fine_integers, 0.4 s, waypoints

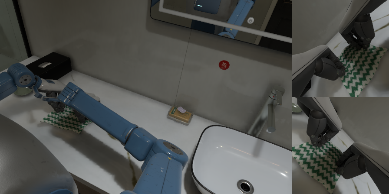R 657 276 23, 1 0 -100, 95 32 1, 3, tips 21 54 177, 30 78 178, 6 77 178, -18 71 173, -40 74 155. L 652 422 25, 0 1 -100, -96 28 0, 0, tips 21 -55 178, 30 -71 178, 6 -73 179, -18 -70 173, -39 -73 155. Camera 52 -279 811, 73 29 -62, 43 -90 9
65723,27612,2335,18315,25398,84,253,2067,5385,17674,3000,7849,17834,601,7686,17817,-1814,7148,17265,-3954,7411,15532,65212,42210,2457,-18860,25014,139,0,2093,-5545,17769,3034,-7138,17841,566,-7303,17916,-1765,-7031,17288,-3873,-7319,15512

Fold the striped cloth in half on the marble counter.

66081,27553,3244,18327,25381,44,2294,2123,4350,17616,2927,8901,17782,592,8947,17799,-1794,8686,17251,-3948,8792,15526,65233,42197,3716,-18860,25016,162,2427,2141,-4263,17643,2963,-9049,17742,554,-9087,17721,-1765,-8918,17281,-3958,-8842,15506
